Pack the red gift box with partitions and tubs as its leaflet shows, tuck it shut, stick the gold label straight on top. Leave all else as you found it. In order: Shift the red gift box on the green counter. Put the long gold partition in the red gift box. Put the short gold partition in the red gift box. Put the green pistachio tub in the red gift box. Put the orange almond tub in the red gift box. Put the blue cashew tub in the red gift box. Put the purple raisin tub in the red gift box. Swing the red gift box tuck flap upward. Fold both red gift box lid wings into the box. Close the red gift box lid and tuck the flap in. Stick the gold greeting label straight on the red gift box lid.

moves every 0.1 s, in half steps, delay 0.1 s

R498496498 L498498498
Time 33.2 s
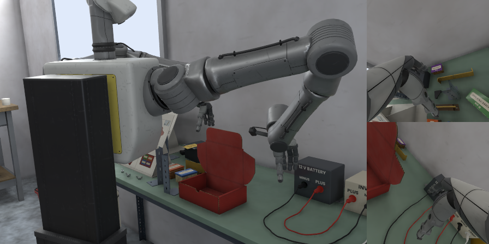C513 R578616555500600500547500588104t509490633i525612635m507613635r489613631e580511464 L520599665500600500453500412104t509510633i525388635m506387635r489387631e427517656

R500484500500502500500 L498488498
R504468504500504500500 L496472498
R507448505500508500500 L496452498
R511432507500510498500e484530459 L496438498
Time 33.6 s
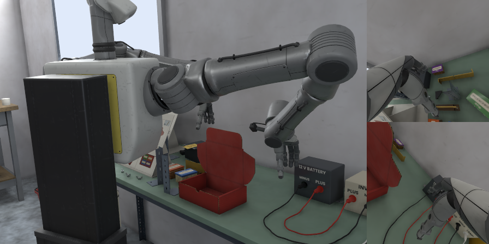C513 R580612556499600500549501587104t509490633i525612635m507613635r489613631e579514460 L520595665500600500453500412104t509510633i525388635m506387635r489387631e427516656

R513422511500512498500e487534467 L496426498
R515414515500514498500e494514480 L498418500
R518410518500516498500e500492502 L500412500
R522410522500516498500e505490514 L496416500
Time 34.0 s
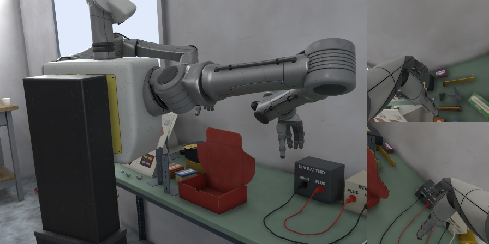C513 R583595559500600500557500582104t509490633i525612635m507613635r489613631e575520452 L520578665500600500453500412104t509510633i525388635m506387635r489387631e424507655

R527412528500514500500e512494519 L496424498
R531412529500514500500e513478531 L498434498
R535416531500516498500e514462539 L498450500
R535422533500516498500 L496466500
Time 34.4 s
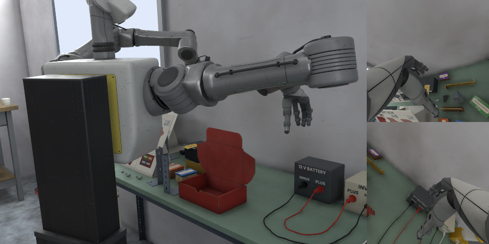C513 R590577565499600500566501575104t509490633i525612635m507613635r489613631e577518455 L521563664500600500453500412104t509510633i525388635m506387635r489387631e422499653

R533428533500512498500 L496478498
R526442526500510498500
R520456518500508498500
R513466513500506500500
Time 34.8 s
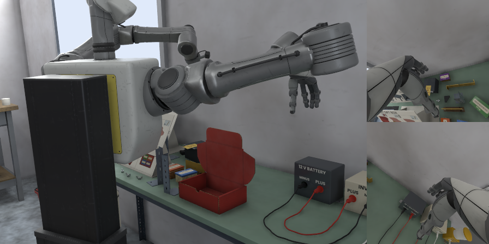C513 R597563571500600500573500569104t509490633i525612635m507613635r489613631e579511462 L520560665500600500453500412104t509510633i525388635m506387635r489387631e422497652

R507478507
R500490502500502498500
hold
hold
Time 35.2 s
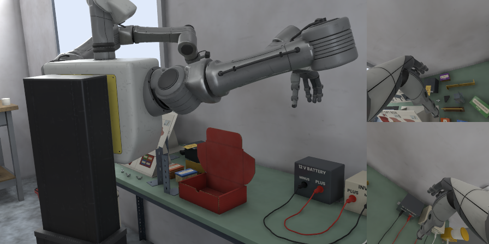C513 R599559573500600500574500567104t509490633i525612635m507613635r489613631e580509465 L520560664500600500453500412104t509510633i525388635m506387635r489387631e422497652

hold
hold
R496496498 L496498498
R494496497 L494496499
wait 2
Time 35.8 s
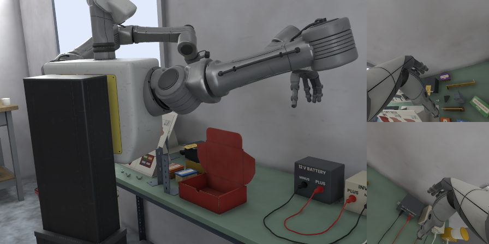C513 R599559572500600500574500567104t509490633i525612635m507613635r489613631e580509465 L520560664500600500453500412104t509510633i525388635m506387635r489387631e421497652

hold
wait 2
Lr499511501
Lr499545493
Li501500500r500563468
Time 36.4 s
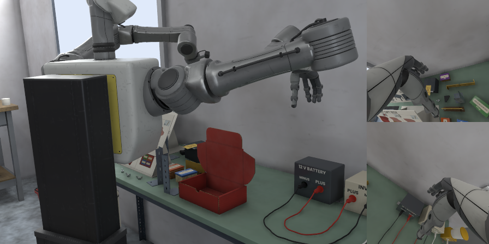C513 R599559572500600500574500567104t509490633i525612635m507613635r489613631e580509465 L520559664500600500453500412104t509510633i525388635m506387635r488390632e421497652

Lr501552444
Lr502522451
hold
Lr500499492
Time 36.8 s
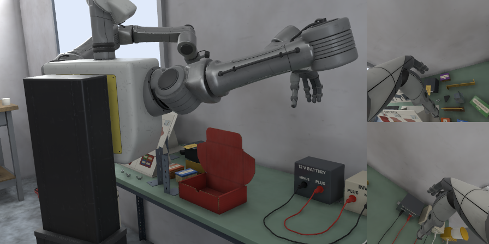C513 R599559572500600500574500567104t509490633i525612635m507613635r489613631e580509465 L520559664500600500453500412104t509510633i526388635m506387635r489457579e421497652

Lt500498501i500501500r500500498
L493502489500502500500t501494501i500504501m500504500
L487506469500504500500t501491501i500507501m500507500
L481508450500506500500t502490500i500510500m500510500
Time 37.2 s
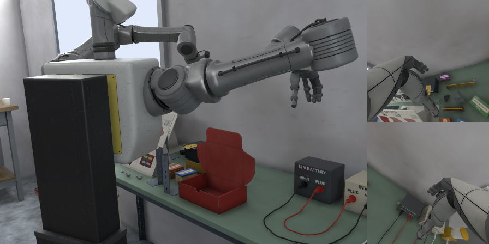C513 R599559572500600500574500567104t509490633i525612635m507613635r489613631e580509465 L520560664500600500452500412103t509508634i526389635m506388635r489456572e421497652

L478510434500508500500i500510500m500510500
L475516420500512500500i500509499m500511500
L472520410500512500500t500498499i500509500m500511500
L469520404498512500500t501495500i500510500m500511500
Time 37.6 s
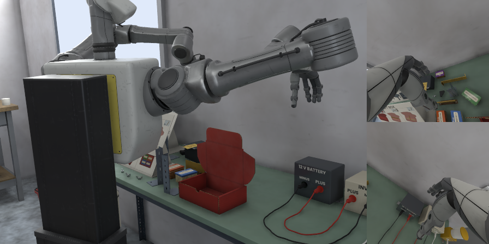C513 R599559572500600500574500567104t509490633i525612635m507613635r489613631e580509465 L516563650500600501447501415079t511498634i526402636m506402635r489456572e419495652

L469518402498514500500t501491500i500511500m500510500
L469518402498514500500t502490500i500511500m500510500
L469520402498514502500t502489500i500511500m500511500
L469520402500514502500t502489500i500510500m500511500
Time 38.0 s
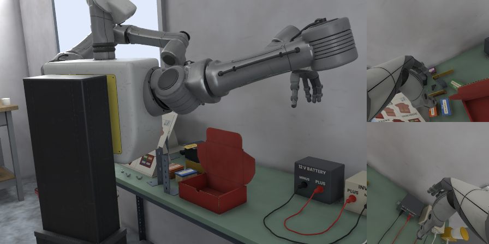C513 R599559572500600500574500567104t509490633i525612635m507613635r489613631e580509465 L509567629501600500439501421057t512489634i526416635m506415635r489456572e420494651

L471520404500512500500t502490500i500505500m500510500
L471520404498512500500t502490500i500506500m500505500e543494482
L469520402498514502500t502490500m500503500
L469526406498514502500t500491498i499507498m500506498r500500499
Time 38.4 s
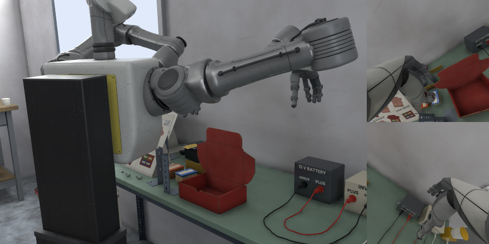C513 R599559572500600500574500567104t509490633i525612635m507613635r489613631e580509465 L503572609501600500432501427033t514476634i526426636m506428635r489456572e428492648

L472536410498512500500t500501500i500501500m500501500r501500500
L479554426500510500500t500501500
L487576449500508502500t500496500i500501500m500501500
L495592472t502480495i499509497m500509496r499500497
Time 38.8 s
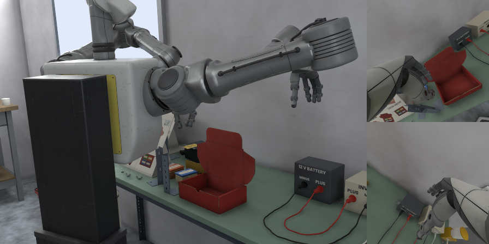C513 R599559572500600500574500567104t509490633i525612635m507613635r489613631e580509465 L498580590501600500425501434026t515472634i526429635m506430635r490456571e441495643

L499598494t500500501i500499500m500499500r499500500
L502598504t499505501i500496501
L505596506500502498500t498509503
L505584506
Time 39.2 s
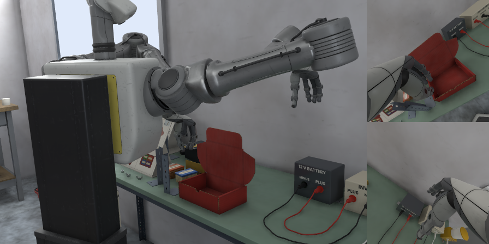C513 R599559572500600500574500567104t509490633i525612635m507613635r489613631e580509465 L498602587499600500424499435019t516466633i525431635m506431635r489457571e451511642

L503570506
L502554504
L500540502
L498522502
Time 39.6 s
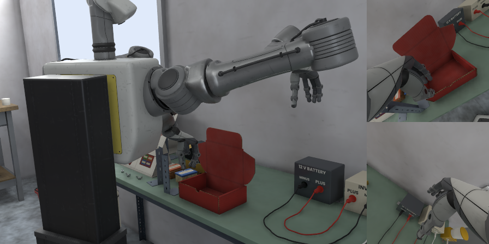C513 R599559572500600500574500567104t509490633i525612635m507613635r489613631e580509465 L500618588500600500423500436024t515469635i525429635m506429635r489456571e454523642

hold
hold
L498500498
L500514498
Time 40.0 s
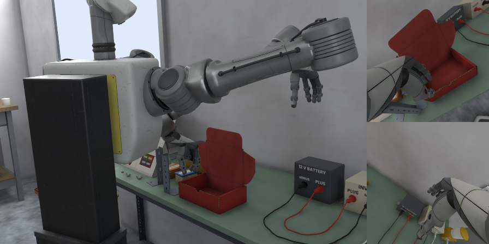C513 R599559572500600500574500567104t509490633i525612635m507613635r489613631e580509465 L500621588500600500423500436024t515469635i525429635m506429635r489456571e455526642

L500532500
L498548500
L498558500
L498556500
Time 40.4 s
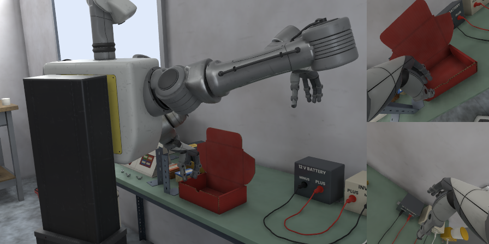C513 R599559572500600500574500567104t509490633i525612635m507613635r489613631e580509465 L500629589500600500423500436024t515469635i525429635m506429635r489456571e456531641

L498546498
L498532498
L498520498
hold
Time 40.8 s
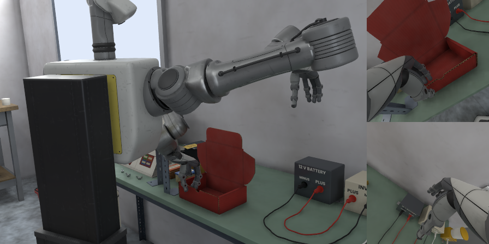C513 R599559572500600500574500567104t509490633i525612635m507613635r489613631e580509465 L500639589500600500423500436024t515469635i525429635m506429635r489456571e457539640

hold
L498498500
hold
Lt501496499i500501500m500501500
Lt501493499i500504500m500504500
Lt501494500
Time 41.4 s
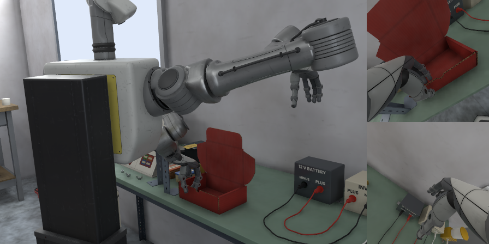C513 R599559572500600500574500567104t509490633i525612635m507613635r489613631e580509465 L500640589500600500423500436023t515468635i525429635m506429635r489456571e457540640

Li500504500m500504500
Lt500497500i500504500m500504500
Lt501496500i500504500m500504500
Lt501496500i500504500m500504500
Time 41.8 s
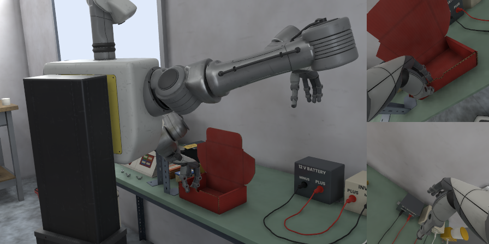C513 R599559572500600500574500567104t509490633i525612635m507613635r489613631e580509465 L500640589500600500423500436011t516462634i525434635m506435635r489456571e457540640

Lt501496500i500505500m500504500
Lt501496500i500505500m500505500
Lt501496500i500505500m500505500
Lt500501500i500502500m500505500
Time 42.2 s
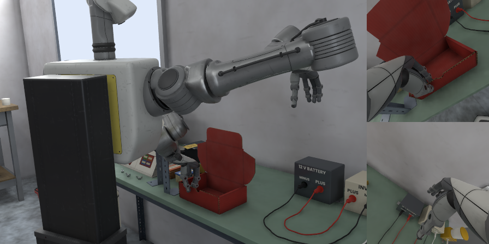C513 R599559572500600500574500567104t509490633i525612635m507613635r489613631e580509465 L500640589500600500423500436001t517458635i525440636m506440635r489456571e457540640

Lt501493497i499503498m500502498r500500499
Lt502485494i499506497m500505496r500500497
Lt502478491i498508496m500507495
Lt502481492i498509497r500500497
